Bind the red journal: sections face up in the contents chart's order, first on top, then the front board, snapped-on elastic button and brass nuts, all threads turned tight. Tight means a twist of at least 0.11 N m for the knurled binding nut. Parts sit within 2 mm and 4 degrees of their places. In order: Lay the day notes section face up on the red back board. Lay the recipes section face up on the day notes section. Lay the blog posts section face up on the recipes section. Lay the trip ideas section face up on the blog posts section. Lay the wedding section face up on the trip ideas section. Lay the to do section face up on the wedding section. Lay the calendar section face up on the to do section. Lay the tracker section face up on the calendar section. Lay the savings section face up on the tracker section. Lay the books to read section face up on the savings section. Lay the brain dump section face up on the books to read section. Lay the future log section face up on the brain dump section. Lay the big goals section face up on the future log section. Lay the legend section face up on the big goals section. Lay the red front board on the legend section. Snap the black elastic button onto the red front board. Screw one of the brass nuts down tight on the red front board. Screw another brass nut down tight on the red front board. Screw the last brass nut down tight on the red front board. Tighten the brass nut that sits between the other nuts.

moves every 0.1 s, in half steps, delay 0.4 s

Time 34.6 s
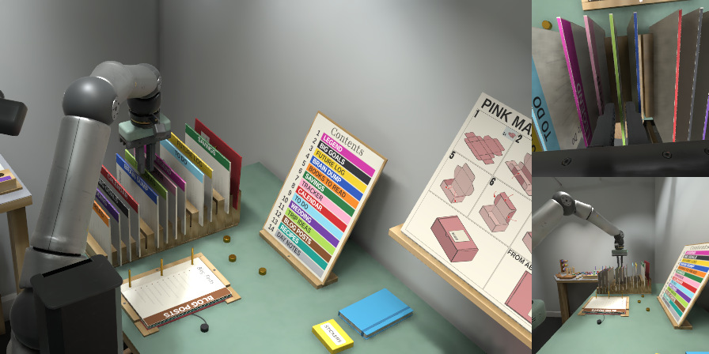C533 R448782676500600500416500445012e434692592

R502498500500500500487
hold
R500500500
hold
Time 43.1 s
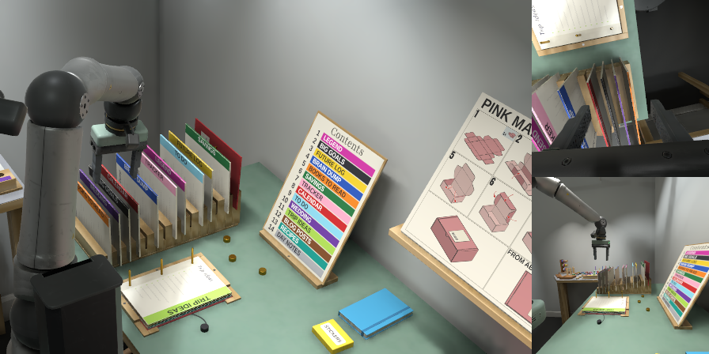C533 R434764644491600502413493451073e427672558

R500500498
hold
hold
R500500500500500500460
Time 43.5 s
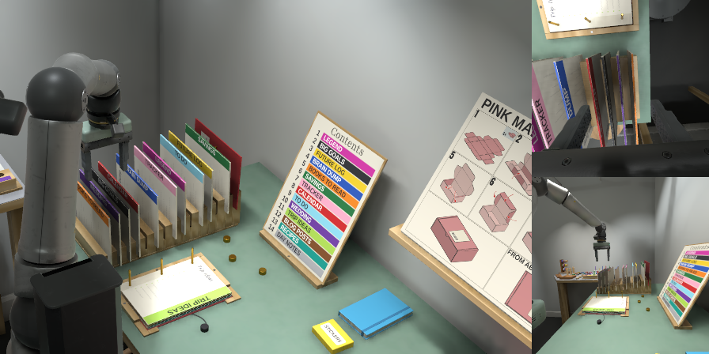C533 R429767650500600500416500445073e425675566

R500500500500500500460
R500500500500500500460
R500500500500500500469
hold
hold
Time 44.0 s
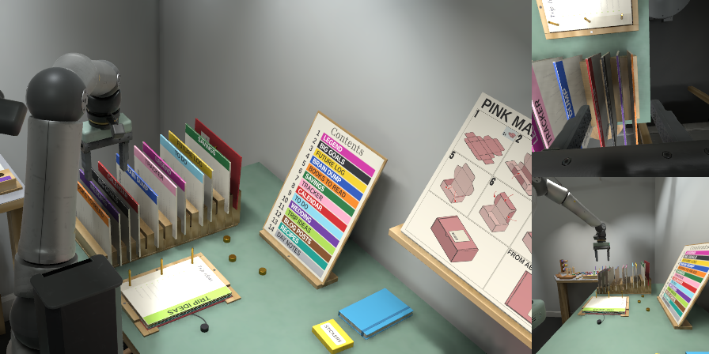C533 R429767650500600500416500445073e425675566

R498502502
R487510518
R476524537
R473554542
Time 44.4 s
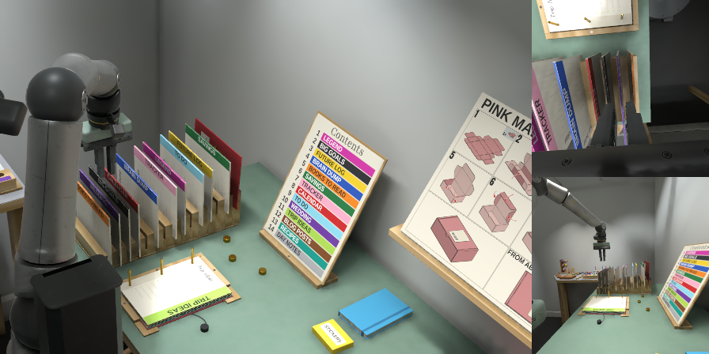C533 R429767650500600500416500445012e425675566

R476578537e506530556
R486576522
R495564507
R498548500
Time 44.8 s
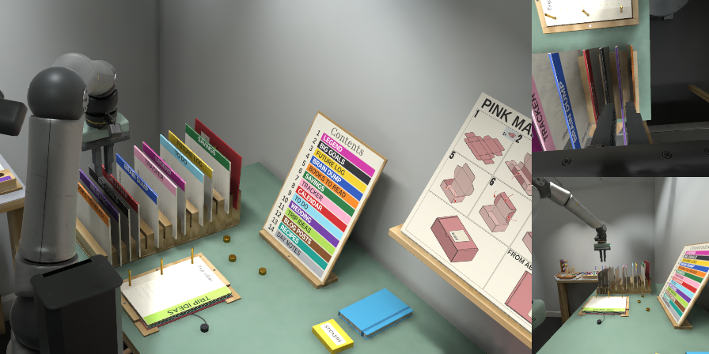C533 R427770654500600500416500445012e425677571

R500538500
R502522500
R500506500
hold
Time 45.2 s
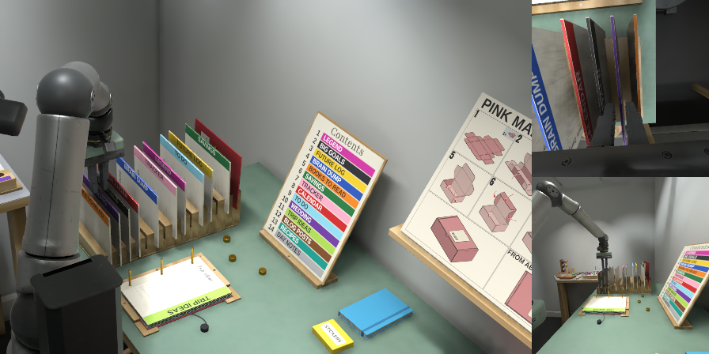C533 R423785660500600500416500445012e425683581

hold
R500500500500500500487
hold
hold
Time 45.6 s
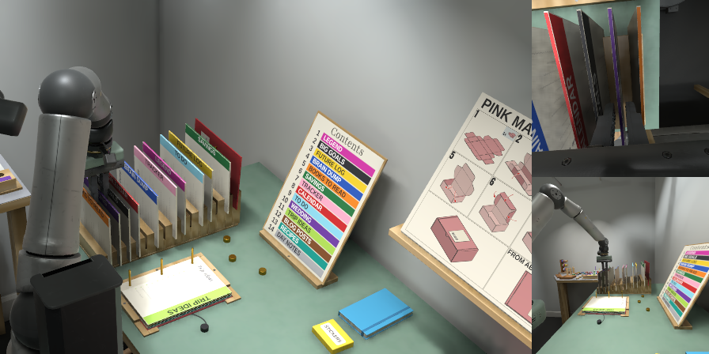C533 R423791660500600500416500445012e425684583

hold
R500496500
R500472498
R503440496
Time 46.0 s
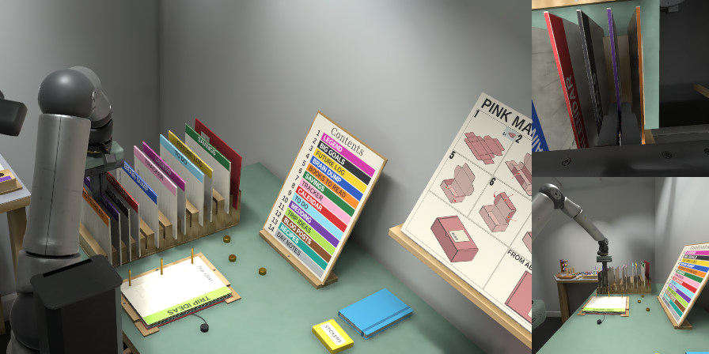C533 R423791660500600500416500445002e425684583

R508406489
R516388478
R524384463
R532390452
R544406438501504504500
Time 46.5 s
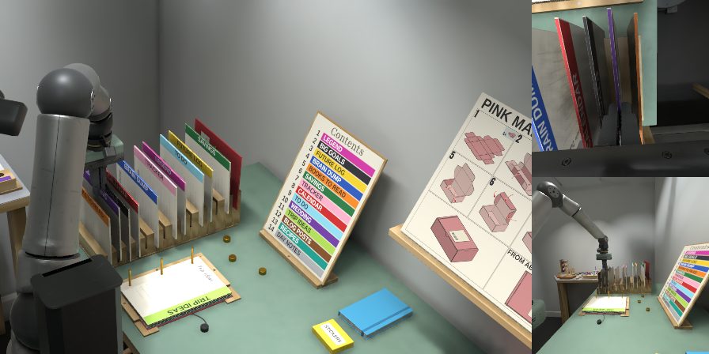C533 R423784659500600500416500445002e425682580

R554424425502510512500
R559452422504520525500
R558480426506530537500
R556500438507538546500
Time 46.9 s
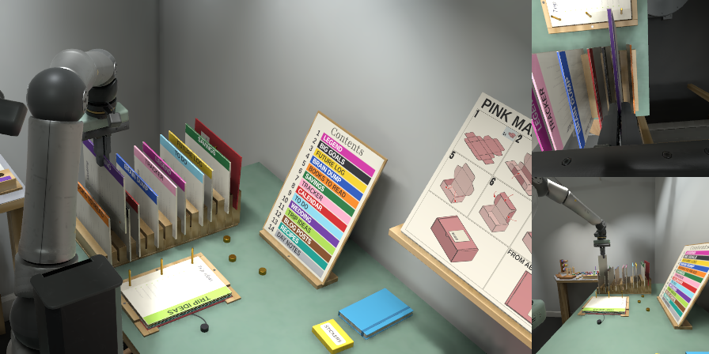C533 R430757650500600501416500445002e425673560

R550510449509540548500
R547518457510542550500
R547522459510542550500
R546528463509542550500
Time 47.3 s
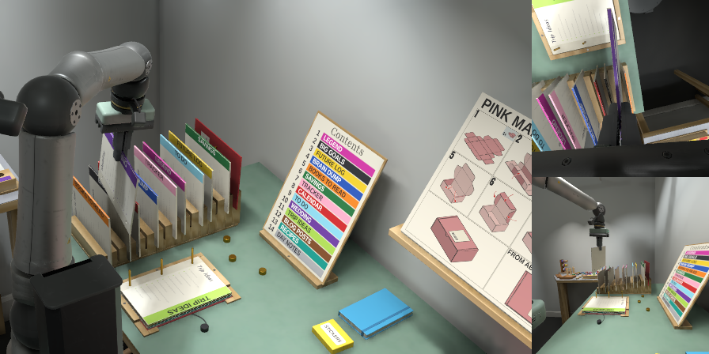C533 R441748635482598506410486458002e425670547

R546530465509540550500
R546534467510540550500
R548540467510542550500
R547548469509542548500
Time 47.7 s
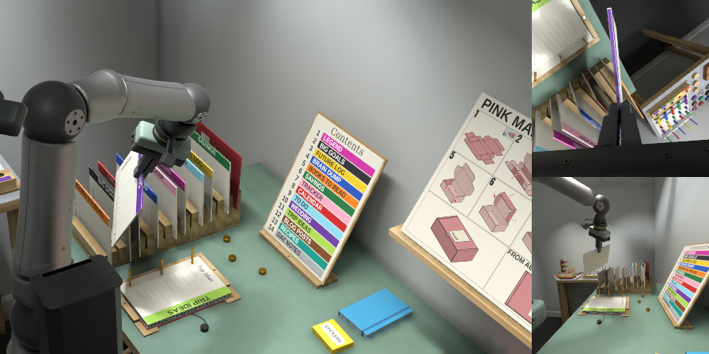C533 R452751624451584524413453485002e429670544

R547556469509540548500
R545568471509538546500e601542540
R542578474509536544500
R536592479508532540500
